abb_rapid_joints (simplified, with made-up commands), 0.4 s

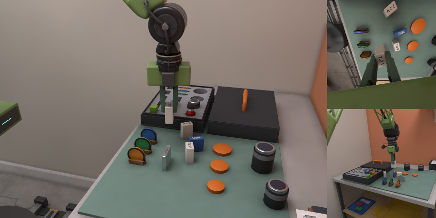R joints -1 33 104 0 43 -96, 825 16 971, 1 0 -100, 99 13 1, 21. Torso joints 586. Base. Camera 940 -691 1332, -16 88 -44, 98 18 -1
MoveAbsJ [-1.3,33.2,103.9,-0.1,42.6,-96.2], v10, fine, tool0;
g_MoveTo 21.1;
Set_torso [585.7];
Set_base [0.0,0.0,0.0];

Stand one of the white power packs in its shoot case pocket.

MoveAbsJ [-8.1,31.5,107.7,0.2,41.0,-76.5], v300, fine, tool0;
g_MoveTo 0.0;
